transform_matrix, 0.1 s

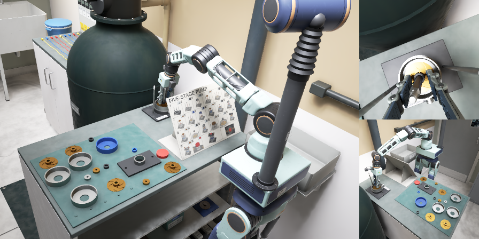R 749 -70 82, 24 -2 -97, -10 -99 0, 36. Base. Camera -464 913 974, 62 -57 -55, -64 -77 8
matrix: 0.966 -0.101 0.238 0.749 -0.099 -0.995 -0.024 -0.070 0.239 0.000 -0.971 0.082; gripper: 0.036
base: 0.000 0.000 0.000

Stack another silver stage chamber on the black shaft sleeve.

matrix: 0.966 -0.102 0.238 0.749 -0.099 -0.995 -0.024 -0.070 0.239 -0.001 -0.971 0.101
